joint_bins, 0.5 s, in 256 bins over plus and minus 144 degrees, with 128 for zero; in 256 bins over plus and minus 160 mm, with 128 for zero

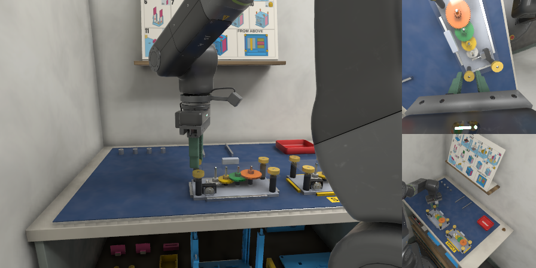R joints -53 24 96 0 61 -40, 362 294 870, 0 0 -100, -100 -6 0, 30. Torso joints 319. Base. Camera -165 143 1074, 94 25 -25, 26 -97 0

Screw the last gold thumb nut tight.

128 128 128 128 128 75 35 128 128 128 128
